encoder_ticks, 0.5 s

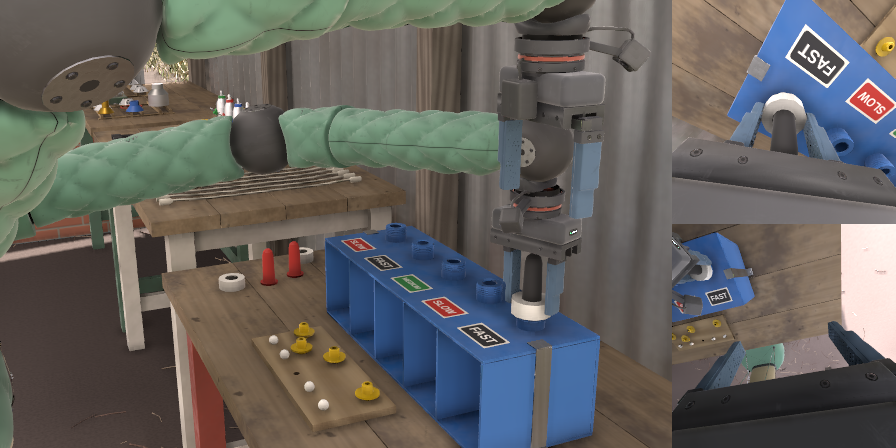R joints -23 133 32 96 128 -88 26, 721 -439 399, 0 0 -100, 0 -100 0, 110. L joints 100 -1 -89 64 98 -94 -93, 850 -251 190, 0 0 -100, -35 94 0, 52. Torso joints 479. Base. Camera 237 -1101 611, 35 89 -29, 93 -37 -2
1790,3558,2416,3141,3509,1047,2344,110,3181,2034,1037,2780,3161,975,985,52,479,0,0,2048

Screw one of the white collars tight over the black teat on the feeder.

1791,3558,2416,3140,3510,1046,2343,110,3169,2033,1057,2778,3144,960,283,42,477,0,0,2048
